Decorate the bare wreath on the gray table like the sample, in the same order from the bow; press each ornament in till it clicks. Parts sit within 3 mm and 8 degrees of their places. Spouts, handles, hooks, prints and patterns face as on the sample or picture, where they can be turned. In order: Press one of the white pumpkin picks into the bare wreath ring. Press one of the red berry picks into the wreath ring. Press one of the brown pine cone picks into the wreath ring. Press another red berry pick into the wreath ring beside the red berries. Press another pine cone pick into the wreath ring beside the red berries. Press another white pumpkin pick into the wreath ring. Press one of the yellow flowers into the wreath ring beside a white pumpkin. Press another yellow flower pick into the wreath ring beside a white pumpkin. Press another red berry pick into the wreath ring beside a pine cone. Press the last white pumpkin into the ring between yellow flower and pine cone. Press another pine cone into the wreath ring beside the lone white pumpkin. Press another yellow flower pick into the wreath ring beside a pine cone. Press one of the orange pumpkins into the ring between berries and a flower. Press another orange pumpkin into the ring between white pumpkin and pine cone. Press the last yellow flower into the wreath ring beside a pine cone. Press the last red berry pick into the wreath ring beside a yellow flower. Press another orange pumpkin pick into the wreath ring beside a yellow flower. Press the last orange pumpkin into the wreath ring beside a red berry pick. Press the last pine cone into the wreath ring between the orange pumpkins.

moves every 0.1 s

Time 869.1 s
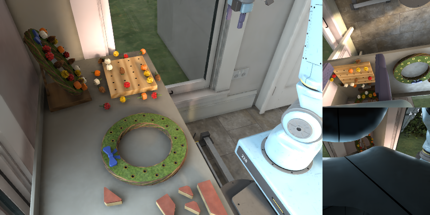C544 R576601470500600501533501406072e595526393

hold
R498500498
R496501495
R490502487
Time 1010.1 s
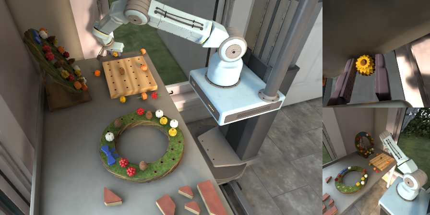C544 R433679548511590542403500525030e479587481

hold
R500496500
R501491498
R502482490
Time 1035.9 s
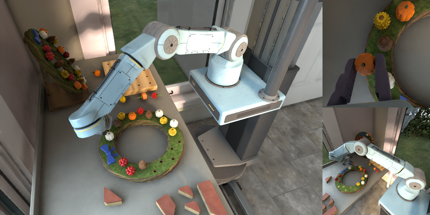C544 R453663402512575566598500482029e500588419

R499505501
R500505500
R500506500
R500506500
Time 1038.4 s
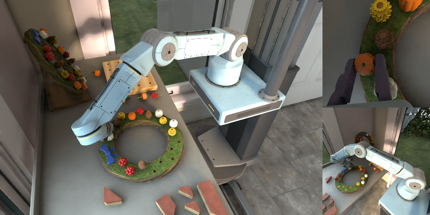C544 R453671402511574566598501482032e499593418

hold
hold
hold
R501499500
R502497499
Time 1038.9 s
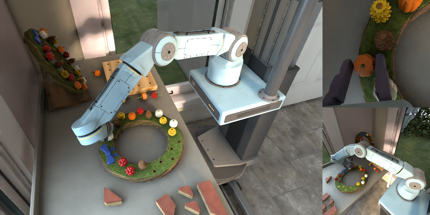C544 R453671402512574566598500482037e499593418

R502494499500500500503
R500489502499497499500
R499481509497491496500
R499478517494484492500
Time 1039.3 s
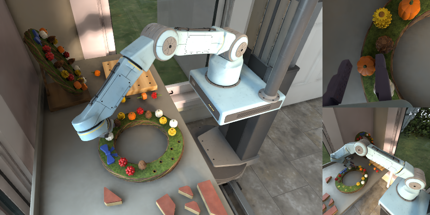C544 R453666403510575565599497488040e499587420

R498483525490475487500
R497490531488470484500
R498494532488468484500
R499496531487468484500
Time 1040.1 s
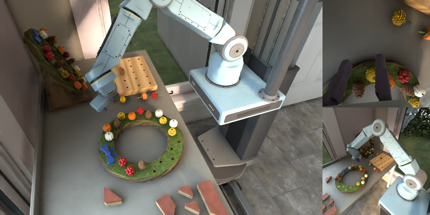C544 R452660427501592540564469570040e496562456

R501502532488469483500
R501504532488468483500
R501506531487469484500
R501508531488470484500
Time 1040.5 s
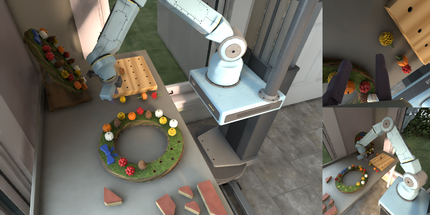C544 R453662443510597522510477597040e494561476

R501511529489472485500
R502513523491477488500
R501511514495487493500
R501508505498495497500
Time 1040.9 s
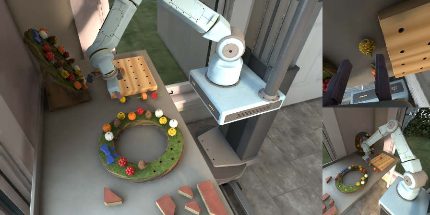C544 R454667453520597515475491596040e490566488

hold
hold
hold
R502508501e496506503
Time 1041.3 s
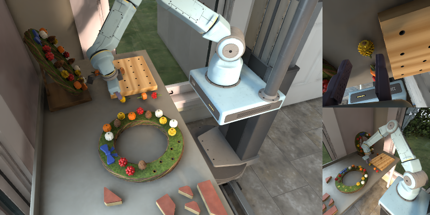C544 R454668453521597514474491596040e490566488

R504517502501501500500
R504519502
R504516502
R503513502
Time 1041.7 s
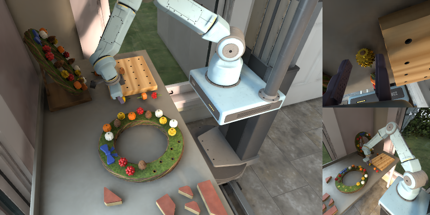C544 R456674453521597515475491596040e487570489

R502510501
R501506499
R501503499
hold
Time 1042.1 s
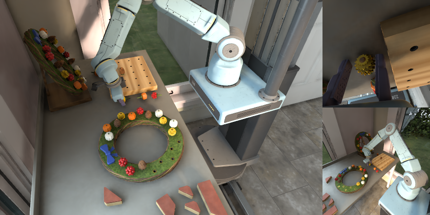C544 R456678454521597515475491596040e486572489

R500500499
R500499500500500500460
hold
R500500500
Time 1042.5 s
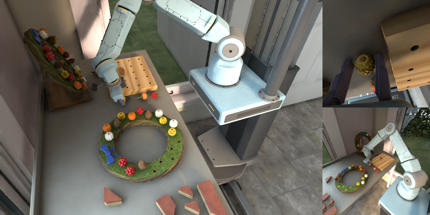C544 R457678454521597515475491596031e486572489

hold
hold
hold
hold
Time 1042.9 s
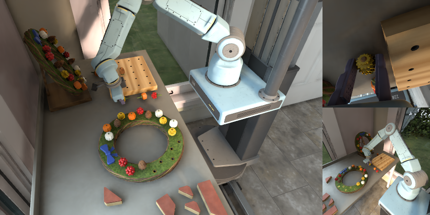C544 R457678453521597515475491596029e486572488

hold
R500497500
R500491500
R501480498500500501500
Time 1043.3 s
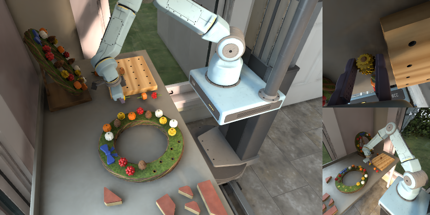C544 R457676453521597515475491596029e487571489

R503471494500501503500
R508469480500503510500
R514473467500504516500
R517478458500504520500
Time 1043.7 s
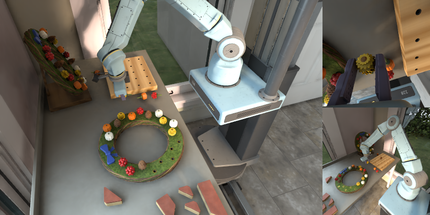C544 R461663443504599515481487597029e495559484

R517484457500505521500
R517487456500506522500e527476458
R518488456500506523500e527481455
R518490455499505523500
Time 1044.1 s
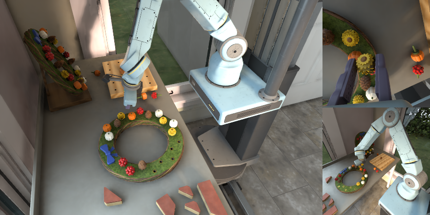C544 R468657424473595516495482598029e507548466

R518491455499505522500
R518493456500506522500
R518493456500506522500
R519494456499506523500
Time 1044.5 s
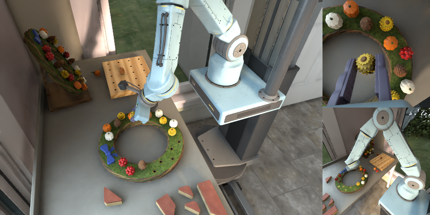C544 R476654404445582519508483598029e518546444

R519495456499506523500
R520497456500506522500e520519449
R520498455500506522500e522524449
R520500456500506522500e526528447
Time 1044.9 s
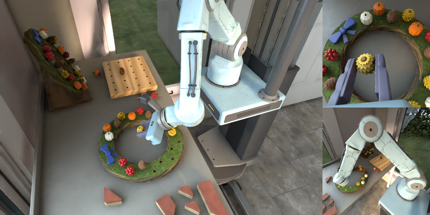C544 R484653385423559525522489597029e527554422

R521502456500505522500e531532446
R521505457500505522500e533537448
R520509459500505521500
R517515465500504518500
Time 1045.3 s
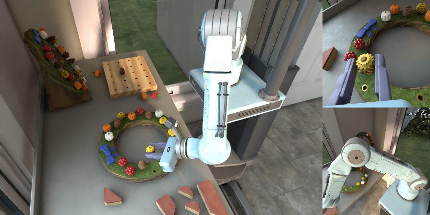C544 R493656366411533531532497595029e541569399

R512518475501503513500
R506516487500502507500
R502510495
R500504499500500500500
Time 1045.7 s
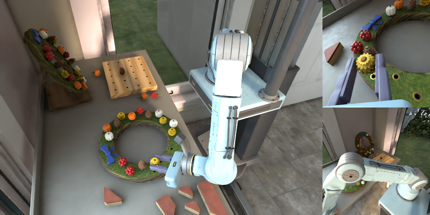C544 R495661361409524533535500594029e547581390

R500502500
hold
hold
hold
R500502500
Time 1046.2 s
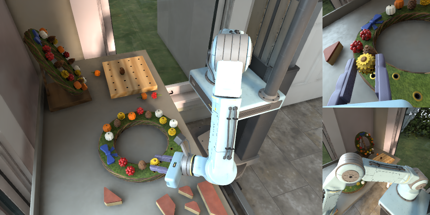C544 R495661361409524533534500594029e547582390

R499504499
R499506499
R500506500
R500506500
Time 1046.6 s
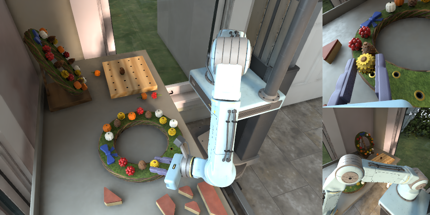C544 R495664361409524534534500594029e547583389

R500505500
R500505500
R500506500
R500506500
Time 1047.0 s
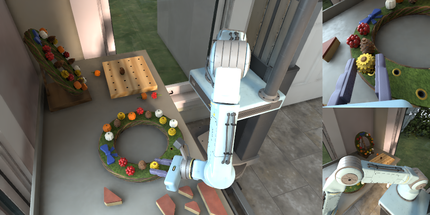C544 R495667361409524533534500594029e547585389

R500506500
R500505500
R500506500
R500506500
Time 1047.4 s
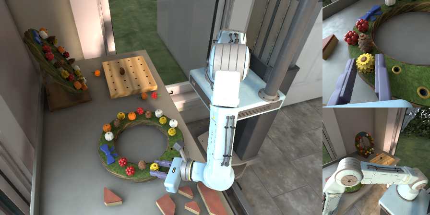C544 R495669361409524533534500594029e547587388

R500506500
R500505500
R500507500500500500500
R500509500
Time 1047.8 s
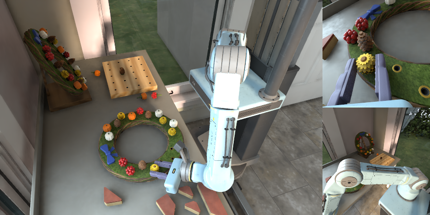C544 R495670361409524533535501594029e547589387

R500501499500500500500
hold
R500501500
hold
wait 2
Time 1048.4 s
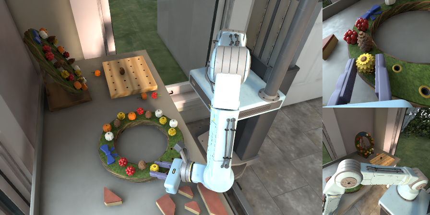C544 R495670361409523534535501594029e547589387

R500501500500500499510
R500501500501500498507
hold
R501499500
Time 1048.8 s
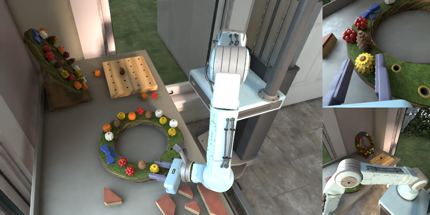C544 R495670361409524534535499594037e547589387

R501498502
R501496502
R500493501
R500484502500500499503
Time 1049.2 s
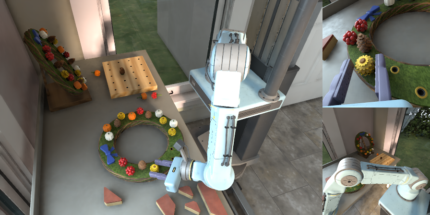C544 R495669361409524534535500594037e547587388

R499471505500499498500
R496468516499499492500
R494475532498498483500
R492485543498497477500e464448550
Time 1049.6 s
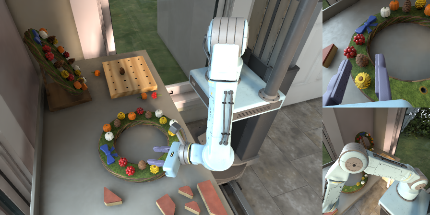C544 R494658366411533532533497594040e543570398

R493491546498497475500e462454554
R493495545498497475500
R494497546497497474500
R494500546497498474500
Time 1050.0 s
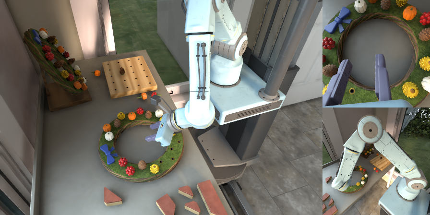C544 R492654389431568525525489596040e528552423

R494501546498498474500
R495502546498497475500
R495502546498497475500
R496503543498497475500
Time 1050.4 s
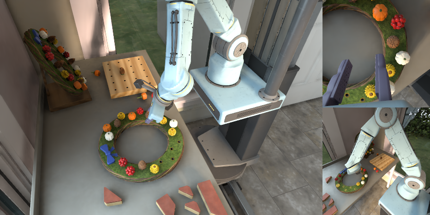C544 R490654409460589520516485598040e521543446

R496504542498498476500
R496504543498498476500
R496505543498497475500
R496506544498497475500
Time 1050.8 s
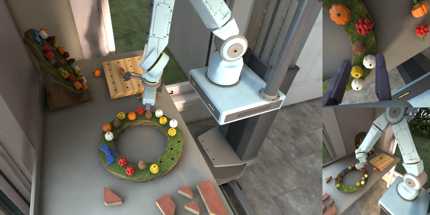C544 R488655427493598516506484599040e513542467

R496508546498498474500
R497509546497498474500
R498512546497497475500
R499515545498497476500
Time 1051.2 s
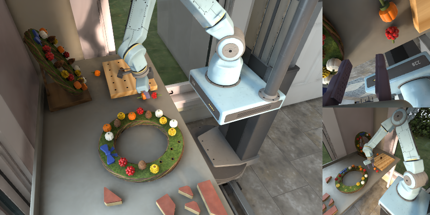C544 R487659448529595512496489599040e502551488

R500519536499497480500
R501521527499498485500
R501517515499499492500
R501510506500500497500
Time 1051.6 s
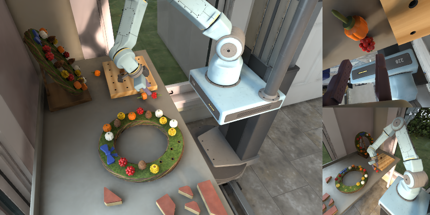C544 R488667460550586511491492599040e494562498

R501504501
hold
hold
R504507500
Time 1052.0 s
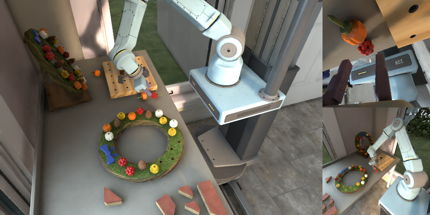C544 R488668460550586511491492599040e494563498

R507515501501500501500e495508502
R508517502
R508515502
R507512501
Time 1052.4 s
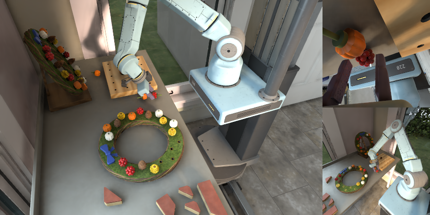C544 R491675461550586512491491599040e491567498

R505509501
R503505500
R501501498
R500500498
